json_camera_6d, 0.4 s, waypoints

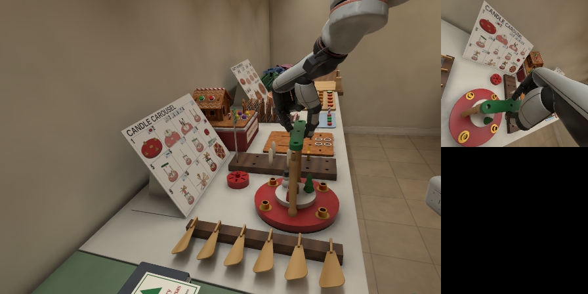R 194 -48 659, 24 82 52, -61 -29 74, 21, tips 20 36 177, 22 93 178, 9 64 89, -14 61 80, -31 60 72. Base. Camera 485, -10 -91 -41
{"arm": {"position": [0.194, -0.048, 0.659], "rotation": [-0.758, 0.494, -0.425, -0.605, -0.291, 0.741], "gripper": 0.021, "thumb": [0.020, 0.036, 0.177], "index": [0.022, 0.093, 0.178], "middle": [0.009, 0.064, 0.089], "ring": [-0.014, 0.061, 0.080], "little": [-0.031, 0.060, 0.072]}, "base": [0.000, 0.000, 0.000]}

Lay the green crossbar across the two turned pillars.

{"arm": {"position": [0.195, -0.043, 0.662], "rotation": [-0.757, 0.498, -0.422, -0.605, -0.292, 0.741], "gripper": 0.007, "thumb": [0.021, 0.043, 0.175], "index": [0.022, 0.085, 0.176], "middle": [0.009, 0.064, 0.089], "ring": [-0.015, 0.061, 0.079], "little": [-0.030, 0.060, 0.073]}, "base": [0.000, 0.000, 0.000]}
